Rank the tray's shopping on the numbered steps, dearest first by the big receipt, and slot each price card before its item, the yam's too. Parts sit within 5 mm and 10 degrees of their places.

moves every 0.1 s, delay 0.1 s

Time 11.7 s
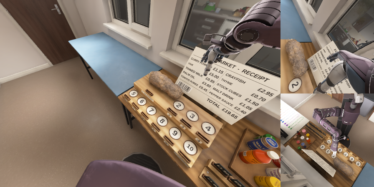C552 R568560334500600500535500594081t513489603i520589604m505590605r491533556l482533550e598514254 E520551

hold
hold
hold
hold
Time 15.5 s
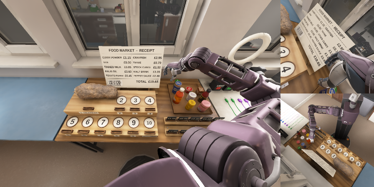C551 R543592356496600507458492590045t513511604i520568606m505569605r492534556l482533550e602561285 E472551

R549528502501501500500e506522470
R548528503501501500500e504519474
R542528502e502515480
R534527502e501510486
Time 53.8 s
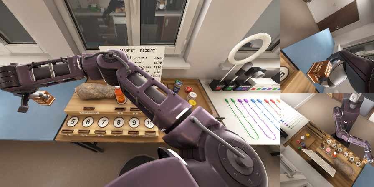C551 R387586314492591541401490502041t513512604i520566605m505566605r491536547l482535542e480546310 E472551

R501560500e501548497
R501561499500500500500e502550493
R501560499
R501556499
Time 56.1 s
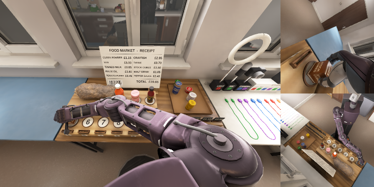C551 R386640313492592538400492499042t513512604i520566605m505566605r491536547l482535542e477583298 E472551

Rt500497500i500503500m500503500
R501500499i500503500m500503500
Rt500498500
Rt500499500r500499501l500499501
Rl501498502
Rr500498505l500499503
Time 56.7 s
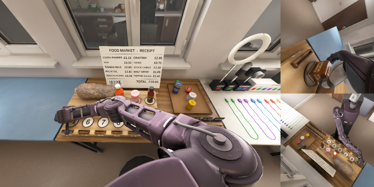C551 R386640313492592538400492499048t513508605i520569605m505569605r491535547l481535543e477583298 E472551

Rr500499504l501499505
Rt499501500
Rr500500502l500500503
R500493499r500500502
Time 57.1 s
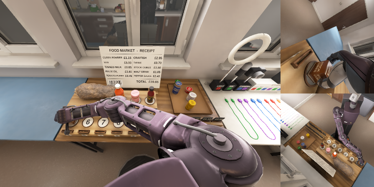C551 R386640313492592538400492499048t513509605i520569605m505569605r491534552l482533548e477583298 E472551

R500481499l500500501
R500465500r500500502
R500451500
R502443500r500500502l500500501e504469520
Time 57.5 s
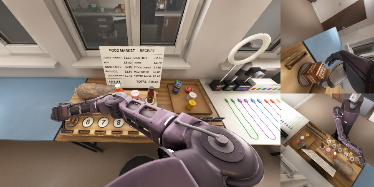C551 R386631313492592538400492499048t512509605i520569605m505569605r491534554l482534549e478581301 E472551

R503440500
R511442503t500492500i500508500m500508500
R523447507
R536457513m500507500l501499500
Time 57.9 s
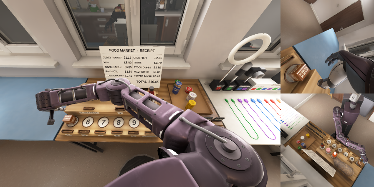C551 R388609314492592539400492499055t512506605i520573606m505573606r491534555l481534550e480569308 E472551

R546467517499501500500e540483533
R552477519498503500500e545488531
R556484520497505500500e549492528
R557489519497507500500
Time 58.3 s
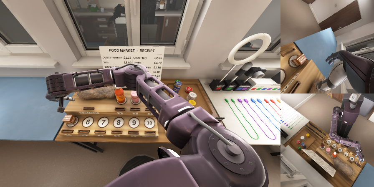C551 R406596321492592537400491502063t512501605i520577606m505577605r491534555l482533550e495562321 E472551

R557493518496509500500
R557497517496510500500
R558499517496510501500
R559500516496510501500
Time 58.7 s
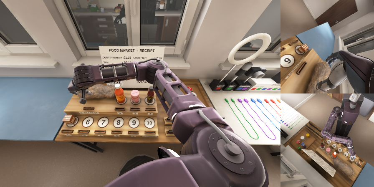C551 R429593328495594534401490514064t512501605i520577606m505577605r491534555l482533550e515561329 E472551

R559501515495510501500e559498504
R559501514495510500500e559496500
R559501513495510500500
R558501513496510500500
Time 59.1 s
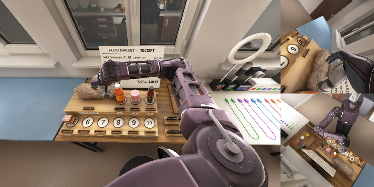C551 R452593334497596529404489527064t512501605i520577606m505577605r491534555l482533550e538561330 E472551

R559501512496510500500
R559500511496510501500
R559501510495510501500
R559500509496510501500
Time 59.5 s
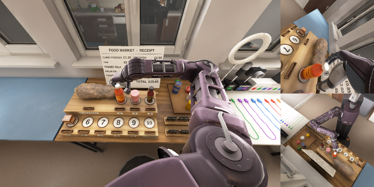C551 R476593339499597523409490540064t512501605i520577606m505577605r491534555l482533550e561561325 E472551

R558500509496510500500
R559500508496510500500
R560500507495510501500
R559500506496510501500
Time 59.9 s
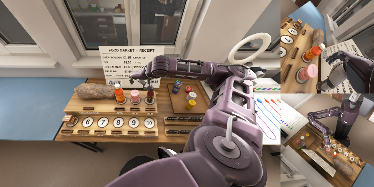C551 R499594342501598518415492553064t512501605i520577606m505577605r491534555l482533550e582558313 E472551

R559500505496510501500
R559500505496510500500
R560500505496510501500
R559500503496510501500
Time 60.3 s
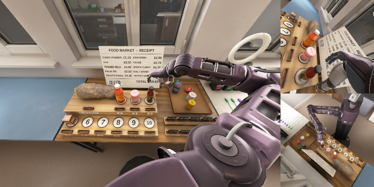C551 R523594344501599512424494564064t512501605i520577606m505577605r491534555l482533550e598552295 E472551

R560500502496510501500e519488456
R560500502496510500500e514492461
R559502502496510501500e511494464
R559505500496509501500e508493467
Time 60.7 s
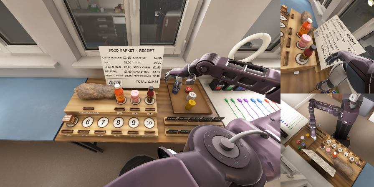C551 R547594345501600506433496574064t512501605i520577606m505577605r491534555l482533550e605547278 E472551

R559507499496509500500e506494471
R559509499497507500500e504498477
R557514498497506500500e503501482
R555521498498504500500e503507485
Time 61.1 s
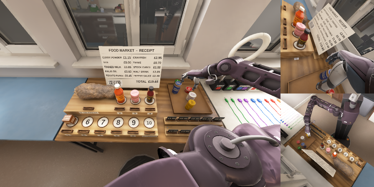C551 R571597345500600501442499581064t512501605i520577606m505577605r491534555l482533550e608545266 E472551

R550529497
R540539497
R526549498
R513552499
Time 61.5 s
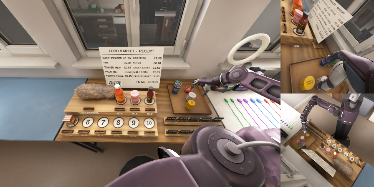C551 R589611344499600500444500583064t512501605i520577606m505577605r491534555l482533550e609549262 E472551

R504550500
R500541500
R498530500
R498518500
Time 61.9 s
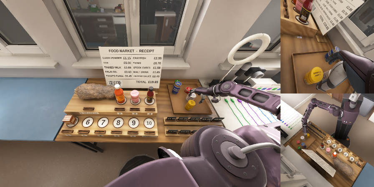C551 R592630343500600500444500583064t512501605i520577606m505577605r491534555l482533550e608554266 E472551

hold
hold
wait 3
R498500500
R497500500
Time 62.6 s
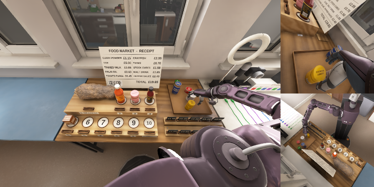C551 R592633344500600500444500583064t512501605i520577606m505577605r491534555l482533550e608556268 E472551

hold
hold
hold
R498507500
R498515500500501500500t500506500i500495500m500494500
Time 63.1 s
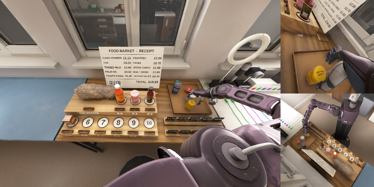C551 R591633344500600500444500583064t512501605i520577606m505577605r491534555l482533550e608556268 E472551

R498519500t500512500i500489500m500488500
R499519500i500489500m500488500
R499516499t500510500i500490500m500493500
R499512500t501504500i500499500
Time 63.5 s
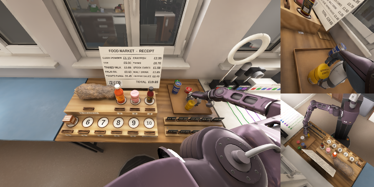C551 R591640344500600500444500583045t512510605i520568606m505568606r491534555l482533550e607558271 E472551

R499507500t501510499i499498500m500497499r500500498l500501498
R499503500t501516498i499496499m500494498l501500498
Rt501514498i499494499m500494498r500500497
Rt500515497i499491498m500491498l501500498
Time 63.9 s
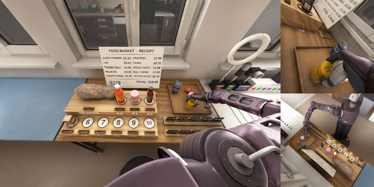C551 R591643344500600500444500583041t513513605i520566606m505566605r491534554l482533548e607560272 E472551

Rr500500498
Rr500500498l500500498
Ri500493499r500500498l500500498
R498493500
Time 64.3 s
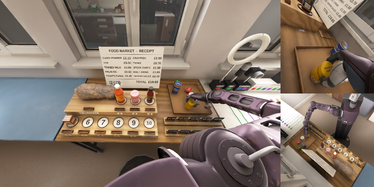C551 R591643344500600500444500583040t512513604i520565605m505565605r492534552l483533546e607560272 E472551

R498482500r500500498l500500498
R499466499
R499452499
R497442499r500501498l500501499
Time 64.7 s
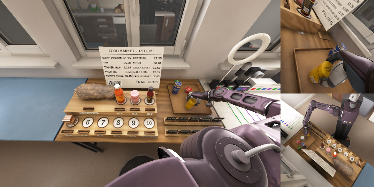C551 R591637343500600500445500583040t512513604i520565605m505565605r492534550l482533544e607557269 E472551

R493439499
R483443498
R469451495e500485490
R455462493500498500500e500489493
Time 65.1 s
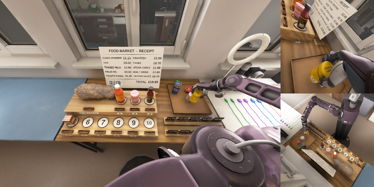C551 R588614343500600500445500583040t512513604i520565605m505565605r492534548l482534543e609549263 E472551

R446473491500497500500e499491500
R441483491500496501500
R439491490500494501500
R438496490500493501500
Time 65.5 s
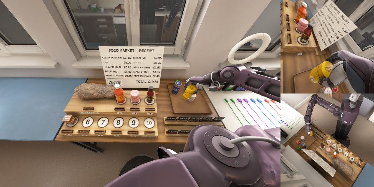C551 R570602340501600500442500581040t512513604i520565605m505565605r492534548l482534543e608544262 E472551

R438499490500492500500t502516498r500501499l500501499
R438501490499492500500
R438503490499492501500
R438504490500492501500
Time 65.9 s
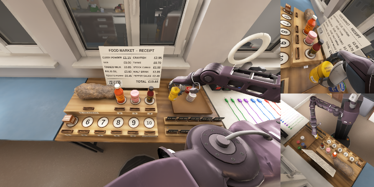C551 R546601336501600500434500575040t513513604i520565605m505565605r492535547l482535542e607544272 E472551

R439505490500492501500
R439504489500491500500
R439504489500491500500
R438504489500492500500
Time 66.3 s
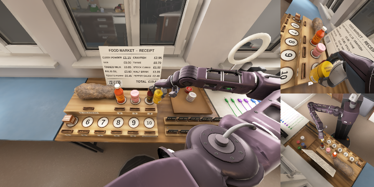C551 R522603332500600500425500567040t513513605i520565605m505565605r492535547l482535542e600551290 E472551

R438504490500492501500e458521550
R438504489500492501500
R439504489500491500500
R438505488500491500500
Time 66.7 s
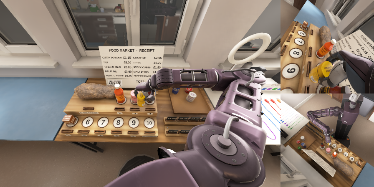C551 R498604328500600500418500558040t513513605i520565605m505565605r492535547l482535542e584560310 E472551

R438504489500492500500
R439504489500492500500e440512527
R439504489500492500500e440508522
R439504489501492501500
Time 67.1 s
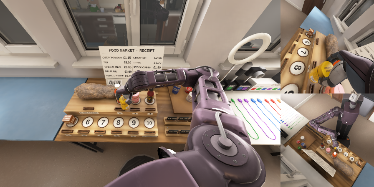C551 R474606324500600499412501548040t513513605i520565605m505565605r492535547l482535542e561566324 E472551

R439505488501492501500
R440506488500491501500
R440507488500491500500
R441509489500493501500
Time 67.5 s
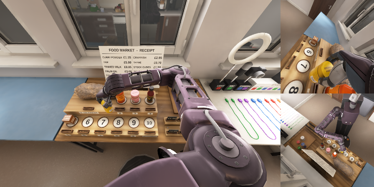C551 R450608320500600500407500538040t513513605i520565605m505565605r492535547l482535542e537569329 E472551

R440512489501494501500
R442518489501495501500e447508488
R445523489500496501500
R453529491
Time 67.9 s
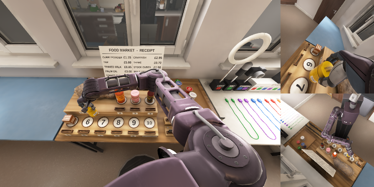C551 R427613316500600500404500529040t513513605i520565605m505565605r492535547l482535542e514573326 E472551

R464534493
R477534496
R490529498
R498519499501500500500
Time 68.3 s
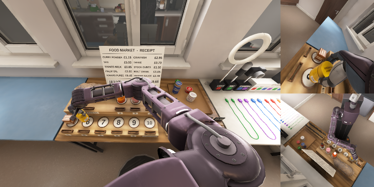C551 R412626313500600499404500528040t513513605i520565605m505565605r492535547l482535542e501579319 E472551

hold
R500502500t500516497r500501500
hold
hold
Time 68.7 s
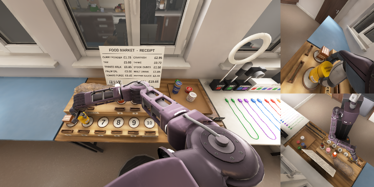C551 R411631313500600500404500528040t513513605i520565605m505565605r492535547l482535542e500581318 E472551

hold
hold
R501499498
R502499498
hold
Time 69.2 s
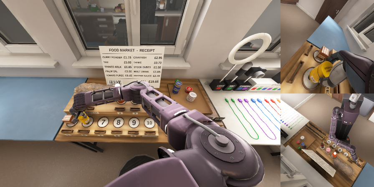C551 R411631313500600500404500528040t512513604i520565605m505565605r492536547l482535542e500581318 E472551

hold
hold
R501506498501500500500
R501511498502500500500
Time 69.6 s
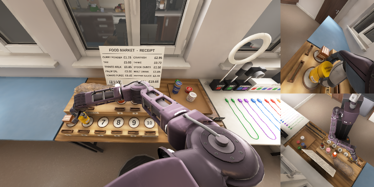C551 R411631313500600500404500528040t512513604i520565605m505565605r492536547l482535542e500581318 E472551

R501513498502500500500
R500510498t501512498i499495500m500494499
R500506498t500504500i500498500m500498500
R500502499t500499500i500501500m500501500
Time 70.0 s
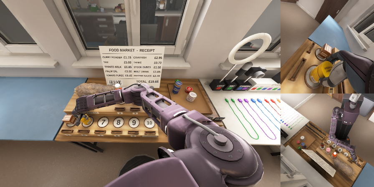C551 R412636313500600502404500528040t512513604i520566605m505566605r492536547l482535542e500584317 E472551

R500501499t500497500i500503500m500503500
Rt500495500i500505500m500505500
Rt500492500i500508500m500508500r500499504l501498502
Rt500494500i500505500m500505500r500499503l500498504
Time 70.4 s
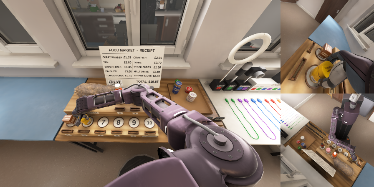C551 R412636313500600502404500528048t512509605i521569605m506569605r492536547l482535542e500584316 E472551

Rt501497500r500498506l500499503
Rr500500503l500499505
Ri499500500r500500503
Rr500500502
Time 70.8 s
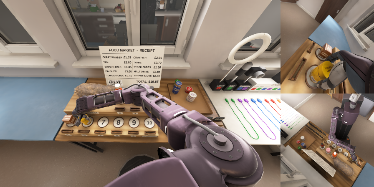C551 R412636313500600502404500528056t513504605i521573605m506573605r492535553l482533547e500584317 E472551

hold
Rl500500501
Rr500500501
R500493499
R501481499r500499501e501487506
R506467500
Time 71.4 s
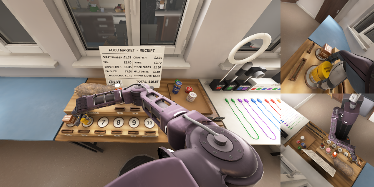C551 R412634313500600502404500528056t513504605i520573605m506573605r492534555l482532550e500584317 E472551

R514457501
R526455503t500494500i500507500m500507500
R538460505500501500500
R548468507500503500500
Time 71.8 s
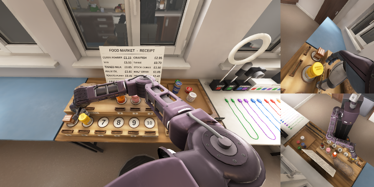C551 R419619314500600502404499528062t513502605i520577605m506577605r492533555l482532550e505576322 E472551

R554475508500504500500e549486516
R556481510500506499500e551488512
R556486511499508499500e553490508
R557490512499510499500e556485505
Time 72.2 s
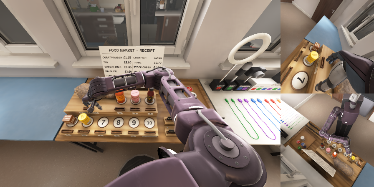C551 R439609318500600503406499534069t513499605i520580605m506580605r492533555l482532550e524571328 E472551

R557493513500510500500e557481501
R558495514500510499500e558484496
R558496515499510499500e559490490
R557496516499511499500e559493485
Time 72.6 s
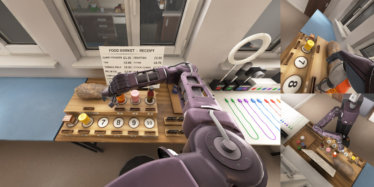C551 R462607323500600502411499546069t513498605i520580605m506580605r492533555l482532550e546565329 E472551

R556497517499511500500e558491480
R555497518500510500500
R555497519500510500500
R555496521500510499500
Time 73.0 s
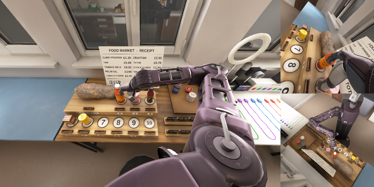C551 R484605331500600502419499559069t513498605i520580605m506580605r492533555l482532550e569562321 E472551

R554497522499510499500
R553497523500510499500
R553497524500511500500
R553496525500511500500
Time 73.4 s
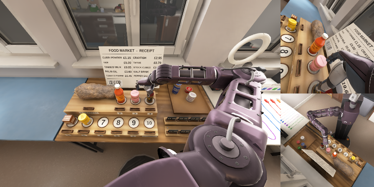C551 R506604339500600501428499569069t513498605i520580605m506580605r492533555l482532550e586558309 E472551

R553496526500510500500
R552496527500510500500
R551497528500510500500
R550497529500511500500
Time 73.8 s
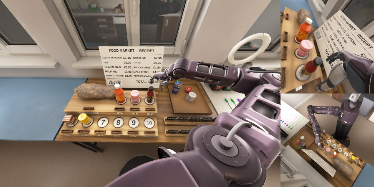C551 R527603350499600501438499579069t513498605i520580605m506580605r492533555l482532550e597553296 E472551

R550498530500511499500
R550500530500510499500
R549502531500510500500
R548505532500509500500
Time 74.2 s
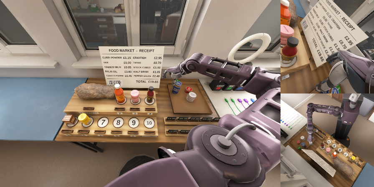C551 R547603362500600500450500587069t513498605i520580605m506580605r492533555l482532550e600551290 E472551

R547509534500508500500
R544516533500505499500
R541523531500504499500
R534530526
